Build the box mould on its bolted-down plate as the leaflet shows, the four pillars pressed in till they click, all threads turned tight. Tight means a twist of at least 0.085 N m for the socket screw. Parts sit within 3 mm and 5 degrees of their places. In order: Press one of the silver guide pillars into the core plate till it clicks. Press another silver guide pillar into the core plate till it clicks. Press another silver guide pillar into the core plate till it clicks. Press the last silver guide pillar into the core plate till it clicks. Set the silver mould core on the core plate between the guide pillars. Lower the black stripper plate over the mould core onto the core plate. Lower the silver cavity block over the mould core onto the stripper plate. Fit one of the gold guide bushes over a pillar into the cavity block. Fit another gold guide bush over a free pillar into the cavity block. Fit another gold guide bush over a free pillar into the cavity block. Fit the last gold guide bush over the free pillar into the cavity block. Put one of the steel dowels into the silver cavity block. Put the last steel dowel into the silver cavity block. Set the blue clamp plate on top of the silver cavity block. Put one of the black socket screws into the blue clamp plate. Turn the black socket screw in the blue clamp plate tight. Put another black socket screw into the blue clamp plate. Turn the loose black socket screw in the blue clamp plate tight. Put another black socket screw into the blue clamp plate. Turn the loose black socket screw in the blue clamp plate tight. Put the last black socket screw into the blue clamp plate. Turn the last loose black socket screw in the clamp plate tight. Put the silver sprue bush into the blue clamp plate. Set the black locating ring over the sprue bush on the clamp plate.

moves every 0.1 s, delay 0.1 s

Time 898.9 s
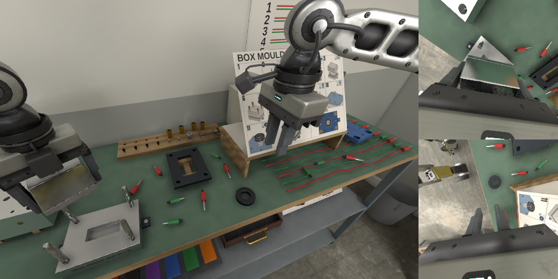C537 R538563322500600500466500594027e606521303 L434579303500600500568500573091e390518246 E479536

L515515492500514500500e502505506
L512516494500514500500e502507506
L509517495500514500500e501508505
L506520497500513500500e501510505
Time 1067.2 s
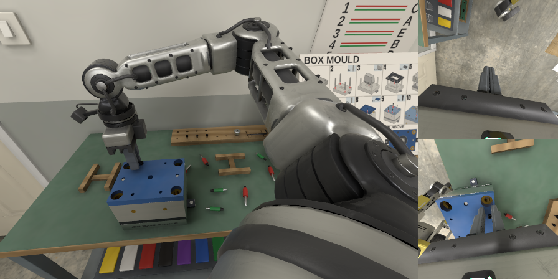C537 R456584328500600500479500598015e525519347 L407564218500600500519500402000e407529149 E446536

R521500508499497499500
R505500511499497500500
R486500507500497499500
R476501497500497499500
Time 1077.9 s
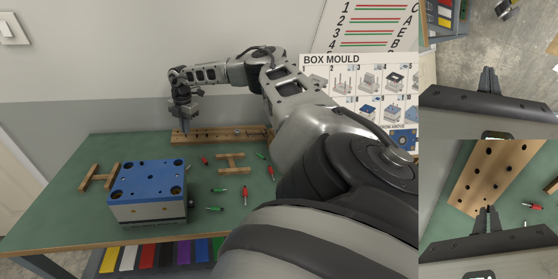C537 R478601393500600500583500444008e535530350 L407563218500600500519500402000e406529149 E446536

R495479451499479500500
R495478450499479500500
R495478450500478500500e511491497
R495478450500478500500e508490497
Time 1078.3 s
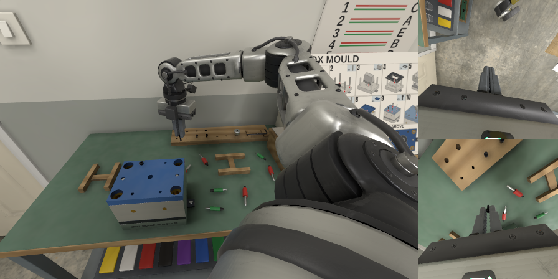C537 R476591371500600500597500475008e544527349 L407563218500600500519500402000e406529149 E446536

R495479450499479499500e503492498
R495479451499479499500e501491498
R495479451499478500500
R496480452499479500500
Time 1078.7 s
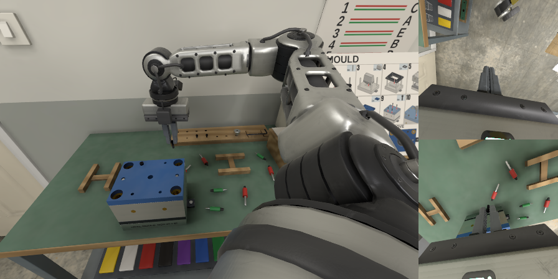C537 R475583352500600501600500503008e546523348 L407564218500600500519500402000e406529149 E446536

R496489460499481500500
R497498472499484499500
R498502485499491500500
R499501495500497500500
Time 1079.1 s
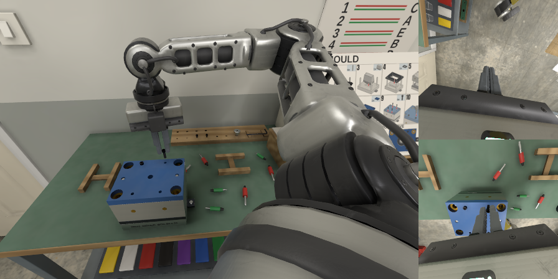C537 R473576333500600500594500534008e544520348 L407563218500600500519500402000e406529149 E446536

hold
hold
hold
R501502500
R502503501
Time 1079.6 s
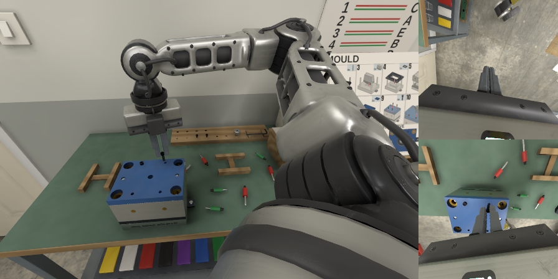C537 R473576332500600500593500537008e543519348 L407563218500600500519500402000e406529149 E446536

R501504501
R500505500
R500506500
R500506500
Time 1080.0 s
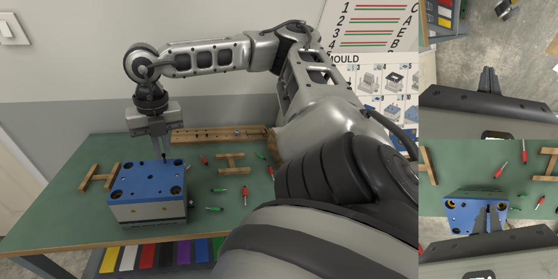C537 R473578332500600500593500537008e544520348 L407563218500600500519500402000e406529149 E446536

hold
hold
hold
R500504500
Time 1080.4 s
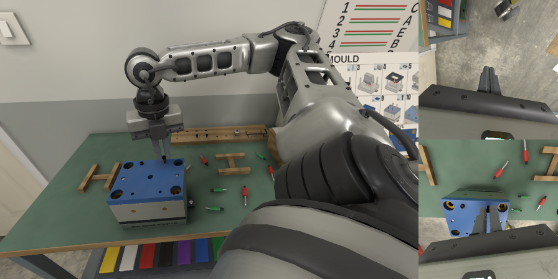C537 R473580332500600500593500537008e544521348 L407563218500600500519500402000e406529149 E446536

R500508500
R500508500
R500506500500503500500
R500504500500519500500
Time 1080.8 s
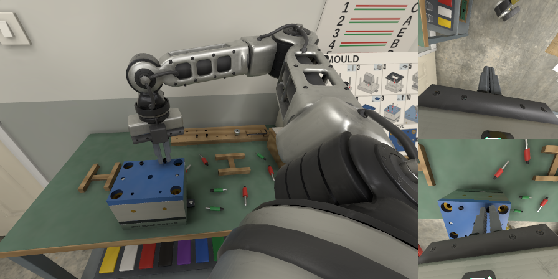C537 R473582332500600500593500536008e543522348 L407563218500600500519500402000e406529149 E446536

R500502500500537500500e499496499
R500502500500546500500
R500502500500544500500
R500502500500528500500
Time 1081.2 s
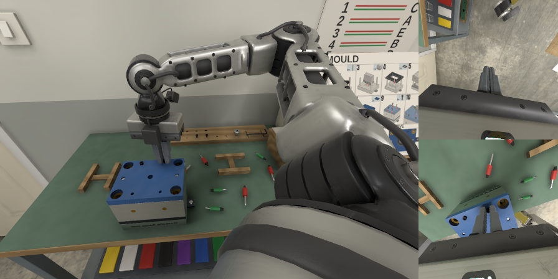C537 R473583332500600500600500493008e543521348 L407563218500600500519500402000e406529149 E446536

R500502500500511500510
R500502500500503500506
R499501499500500500500
R498501494500496500500
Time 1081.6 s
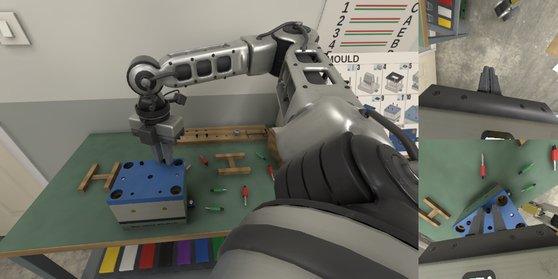C537 R474583332500600500595500468014e543521348 L407563218500600500519500402000e406529149 E446536

R498502489500492500500
R502502491500491500500
R507501497499491501500
R508500512499491501500
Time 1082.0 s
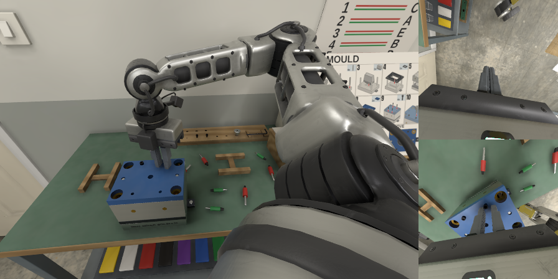C537 R474584329500600500598500479015e542521348 L407563218500600500519500402000e406529149 E446536

R507500523500491499500
R499501521501491498500
R491501508500491499500e489495501
R490500490500491500500e487492500
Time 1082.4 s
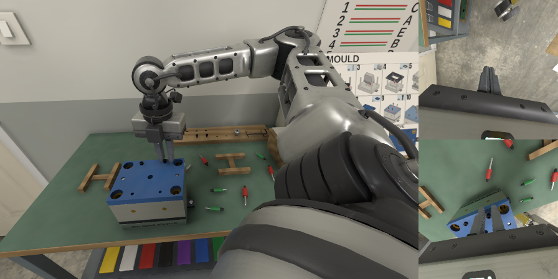C537 R473584335500600500600500493014e545523348 L407563218500600500519500402000e406529148 E446536

R496500478501491500500
R504499478500490501500
R510499492499490501500 L499500499
R509500512499491500500
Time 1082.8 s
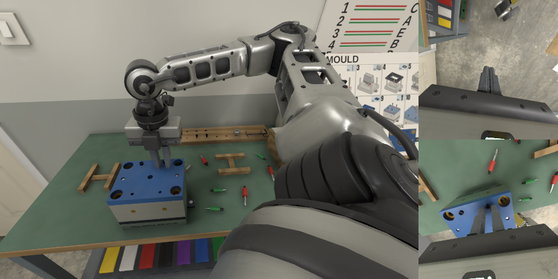C537 R474584329500600500600500507014e542521348 L407564218500600500519500402000e407529149 E446536

R501501524500491500500
R494501519500491499500
R489501505500491499500
R493500487500491500500
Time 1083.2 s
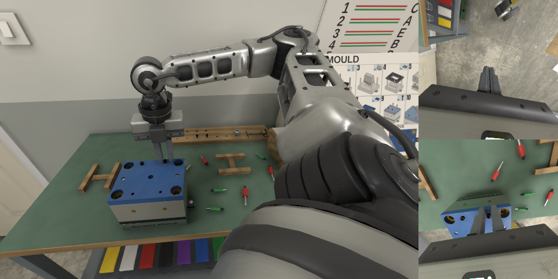C537 R473584335500600500598500521014e544522348 L407563218500600500519500402000e406529148 E446536

R502500477500491500500
R509499480499491501500
R512499496500491501500
R506500515500491500500
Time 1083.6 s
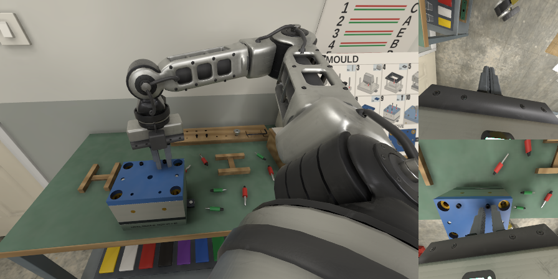C537 R475584329500600500594500534014e543522348 L407563218500600500519500402000e406529149 E446536

R495501523500491500500
R488501518501492499500
R488501502501491499500e484491500
R497500485500491500500e493493499
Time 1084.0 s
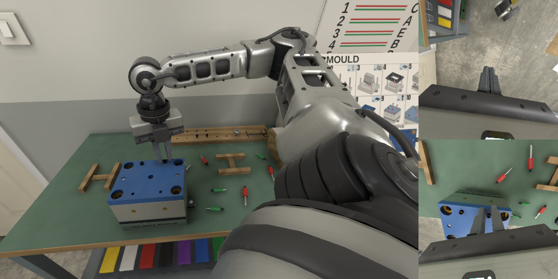C537 R472584335500600500589500546014e543523348 L407563218500600500519500402000e406529148 E446536

R509499478500491500500
R515499484499491500500
R513499500500491501500
R501500515500491500500
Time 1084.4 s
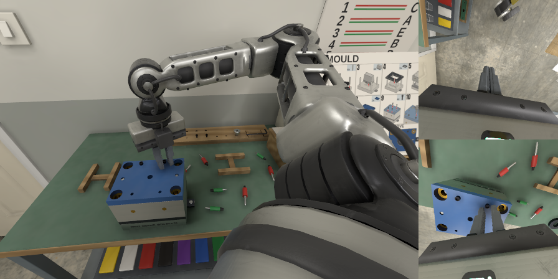C537 R475584330500600500582500558014e544522348 L407563218500600500519500402000e406529149 E446536

R489501521500491500500
R484501514501491499500
R488501499501491499500
R501500485500491500500
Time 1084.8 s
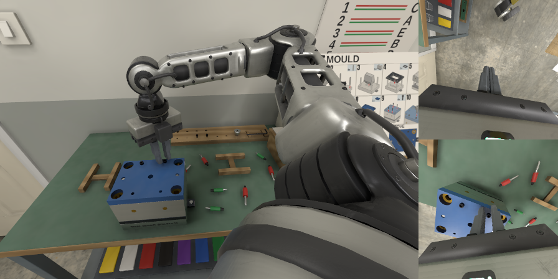C537 R471584334500600500572500569014e543522348 L407563218500600500519500402000e406529148 E446536

R514499482500491500500
R517499489499491501500
R512500504500491500500
R497501515500491500500
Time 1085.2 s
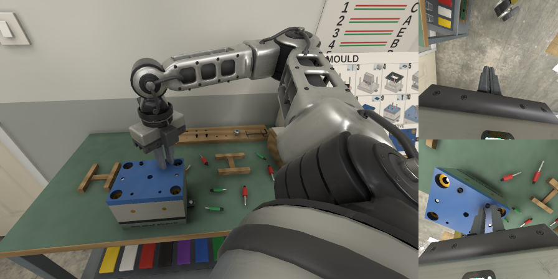C537 R476584330500600500563500578014e545523348 L407563218500600500519500402000e406529149 E446536

R484501517500491500500
R481500509501491500500e482492501
R489500495501491499500
R505500486501491500500
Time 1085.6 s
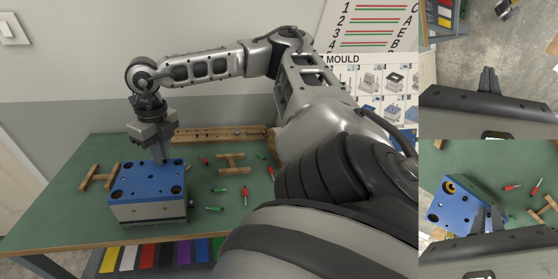C537 R471584333500600500551500586014e542522348 L407563218500600500519500402000e406529148 E446536

R519500486500491500500
R519499494499491500500
R511499507499491500500
R493500514499491500500
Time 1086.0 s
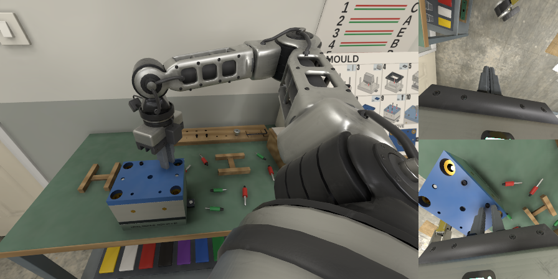C537 R476584330500600500540500592014e545523348 L407563218500600500519500402000e406529149 E446536

R480501512500491500500
R479501504501491500500
R491501492501491500500
R509500488501491500500
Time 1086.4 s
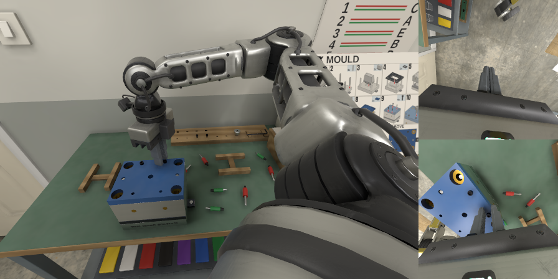C537 R471584333501600499525501597014e541523348 L407563218500600500519500402000e407529148 E446536

R521499492500491500500
R520499500499491500500e522504498
R509500509499491500500e511500498
R490500511500491500500e493497501
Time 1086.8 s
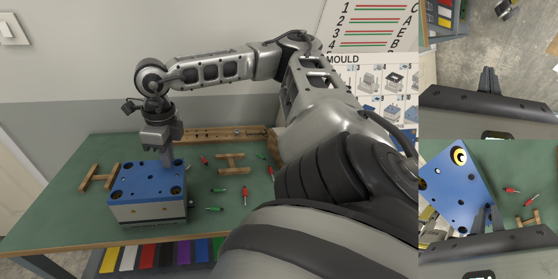C537 R477584332500600500512500599014e546524348 L407563218500600500519500402000e406529149 E446536

R477501505500491500500e477494502
R478500498501491501500 L499501501
R492500490501491500500
R512500490501491501500
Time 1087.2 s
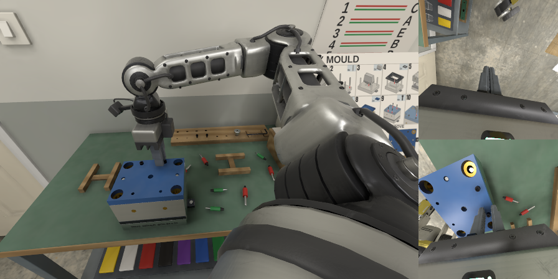C537 R471584332500600500498500600014e541522348 L407564218500600500519500402000e407529148 E446536

R523500497500492501500
R516500500499495499500
R500500503
R493500502
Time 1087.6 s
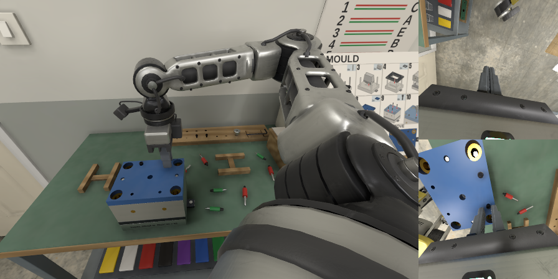C537 R475584331500600500488500599014e546524348 L407563218500600500519500402000e406529148 E446536

R494500501
hold
R499500500
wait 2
R500500500500500500485
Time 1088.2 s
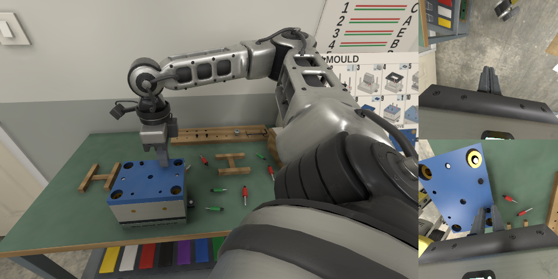C537 R473584332500600500488500599014e543523348 L407563218500600500519500402000e406529149 E446536

hold
hold
hold
R500500500500503500500
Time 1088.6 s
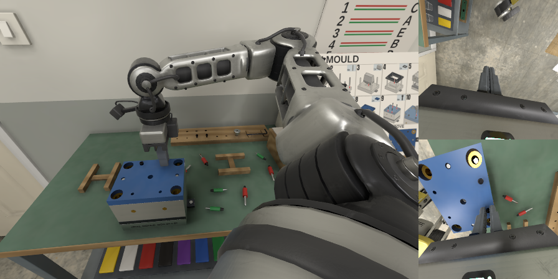C537 R473584332500600500488500599009e543523348 L407563218500600500519500402000e406529149 E446536

R500500500500519500500
R500499500500537500500
R500499500500546500500e500496499
R500499500500547500500
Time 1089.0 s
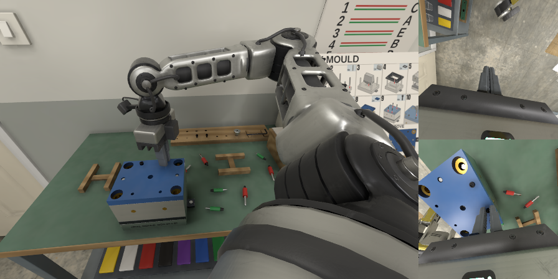C537 R473584332500600500524500597009e543523348 L407563218500600500519500402000e406529149 E446536

R500499500501547500500
R500498501501548500500
R500498501500548500500
R500498500500548500500e500495499
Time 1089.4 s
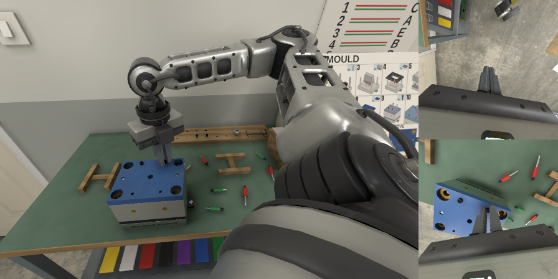C537 R474584332500600500581500559009e544522348 L407563218500600500519500402000e406529149 E446536

R500498500500548500500
R500498500500548500500
R500499500500548500500
R500499500500544500500e500496499
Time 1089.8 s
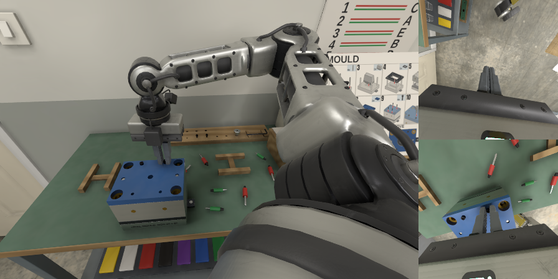C537 R473584332500600500600500492008e544521348 L407563218500600500519500402000e406529149 E446536

R500499500500528500500
hold
hold
hold
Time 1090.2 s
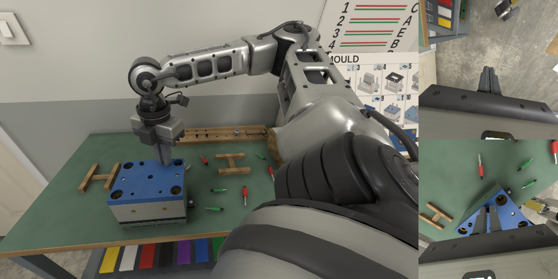C537 R473584332500600500592500460008e544520348 L407563218500600500519500402000e406529149 E446536

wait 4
R500498500500501500517
hold
hold
R500501500
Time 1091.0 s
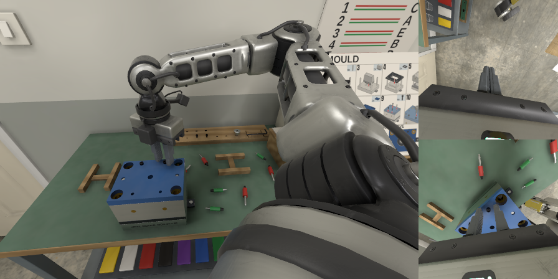C537 R473583332500600500592500460025e544520348 L407563218500600500519500402000e406529149 E446536

R500498500
R500492500
R501485505500503500500
R503481514500509500500
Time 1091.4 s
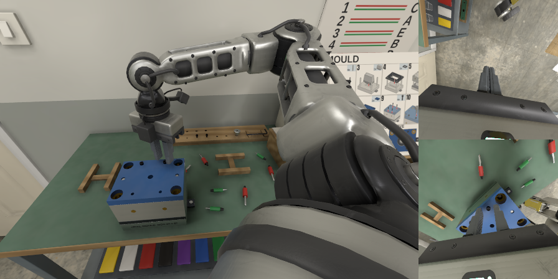C537 R473581332500600500591500459025e544520348 L407563218500600500519500402000e406529149 E446536

R507487527500514500500
R511503541500516500500
R513517550500516500500
R513521552500515499500
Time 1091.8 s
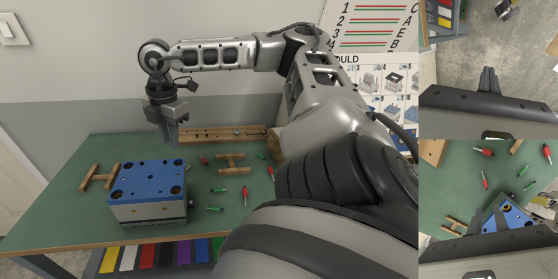C537 R476577343499600500583500444025e548521347 L407563218500600500519500402000e406529149 E446536

R513520552500515499500e505506500
R512520552501515500500
R512520552501515500500
R513520552501515500500
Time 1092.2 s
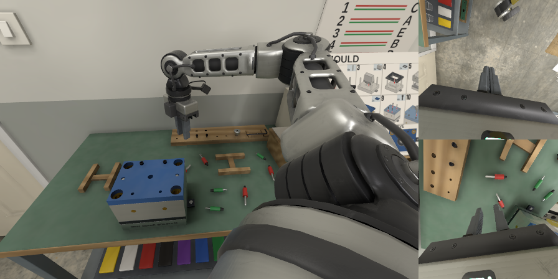C537 R481586365500600499568499427025e551525348 L407563218500600500519500402000e406529149 E446536

R512520552501515500500
R512520552501515500500
R510521545501514500500
R507521534501512500500
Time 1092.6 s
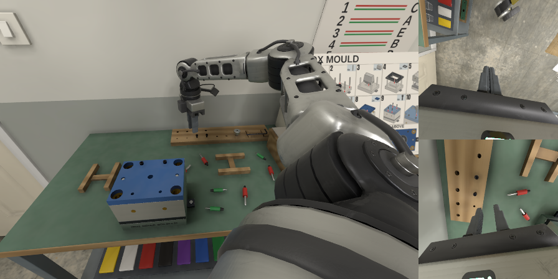C537 R487596390500600499548499412025e546528349 L407563218500600500519500402000e406529149 E446536

R504517520501509500500
R501508508
R500502502
hold
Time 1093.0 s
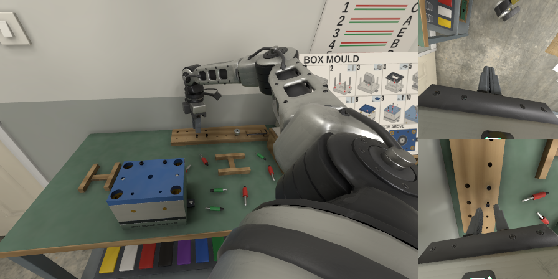C537 R488601398500600500538500408025e540531350 L407563218500600500519500402000e406529149 E446536

hold
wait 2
R500506500
R500513500
R500515499
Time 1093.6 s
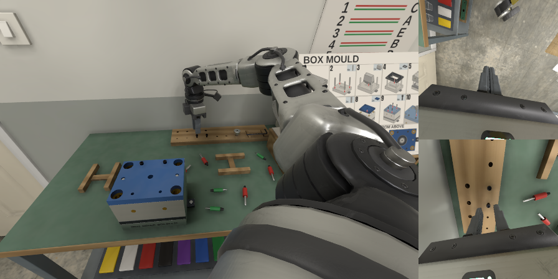C537 R488603398500600500538500408025e540531350 L407563218500600500519500402000e406529149 E446536

R500513499
R499509500
hold
R500501500
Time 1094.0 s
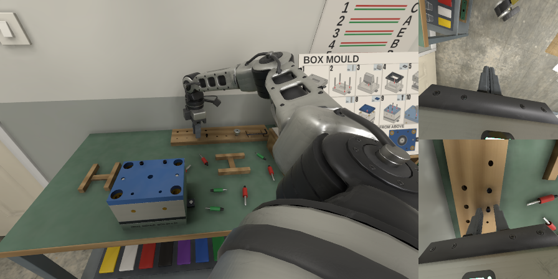C537 R488608398500600500538500408025e539533350 L407563218500600500519500402000e406529149 E446536

hold
R500500500500500500475
hold
hold
hold
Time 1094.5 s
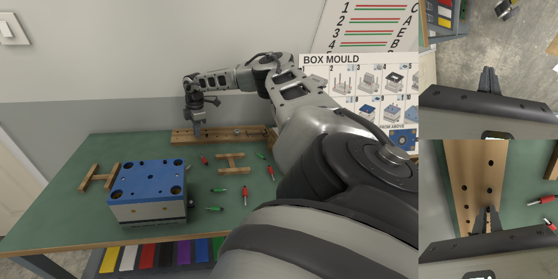C537 R488608398500600500538500408009e539533350 L407563218500600500519500402000e406529149 E446536

hold
hold
hold
hold
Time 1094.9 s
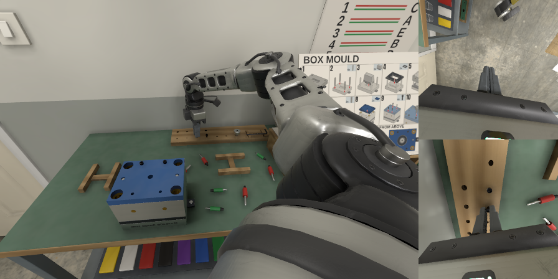C537 R488608398500600500538500408008e539533350 L407563218500600500519500402000e406529149 E446536

R500501500
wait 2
R500493500
R500486500
R500487500
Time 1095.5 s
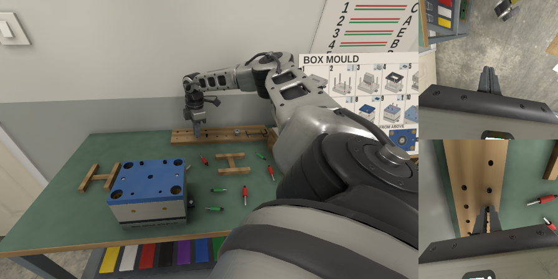C537 R488607397500600500538500408008e539533350 L407563218500600500519500402000e406529149 E446536

R500492499500499500500
R498483495500492500500
R494471489500483500500
R485469476500478500500
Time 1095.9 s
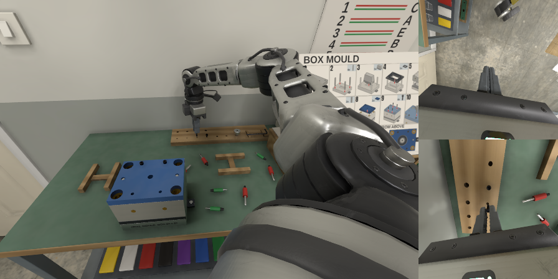C537 R488601396500600500543500410007e541531350 L407563218500600500519500402000e406529148 E446536

R478474464500476500500
R475477457500475500500
R476478455499474500500
R477480453499474500500
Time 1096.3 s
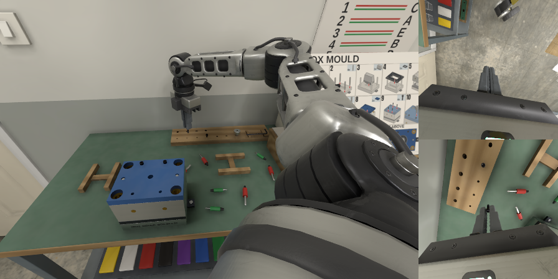C537 R480589383500600501571501430007e544527349 L407563218500600500519500402000e406529149 E446536

R479482452499475500500
R482483451499475500500
R485485449499475500500e494490499
R487487448500475500500e493490499
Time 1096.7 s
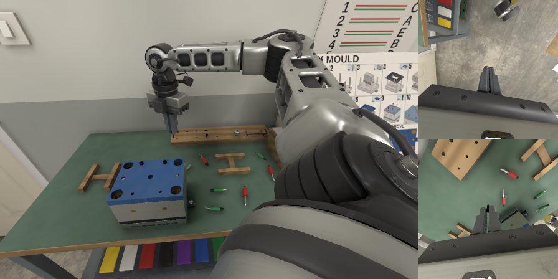C537 R472581362500600500592500461007e543524349 L407563218500600500519500402000e406529149 E446536

R489488448500475500500e491488498
R490488447499475500500e488489498
R489488447499475500500
R489488447500475500500
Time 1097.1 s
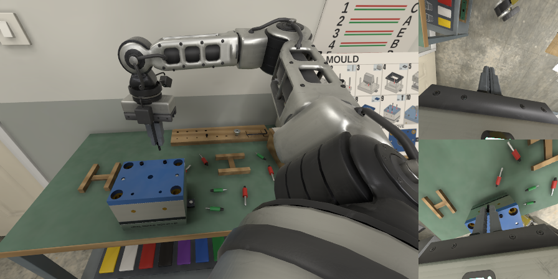C537 R467576340500600501600500498007e539519348 L407564218500600500519500402000e406529149 E446536

R489489448500475500500
R489491449499475500500
R490496452499475500500
R493509466499477500500
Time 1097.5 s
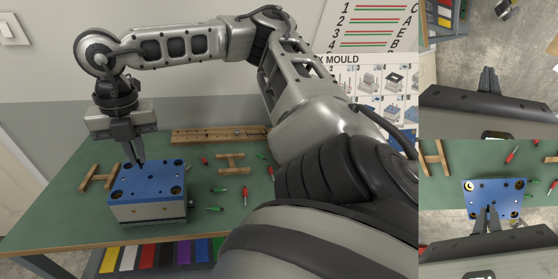C537 R463571317500600501594500535007e529514346 L407563218500600500519500402000e406529149 E446536

R497520482499481500500e487503499
R499516494499489500500
R500506499
hold
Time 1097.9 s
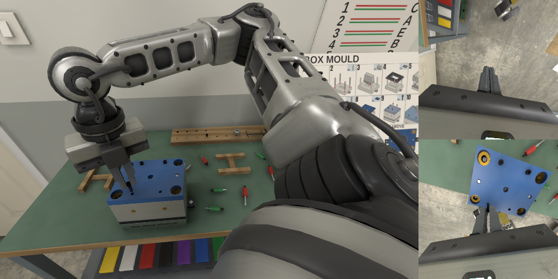C537 R461576307500600500581500559007e522514345 L407563218500600500519500402000e406529148 E446536

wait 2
R500501500
R500503500
R500504500
R500505500
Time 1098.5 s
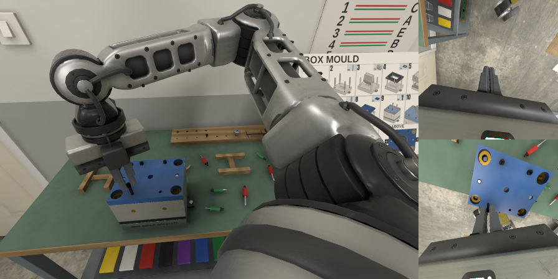C537 R461577307500600500581500559007e522514345 L407563218500600500519500402000e406529149 E446536

R500506500
R500506500
hold
R500501500
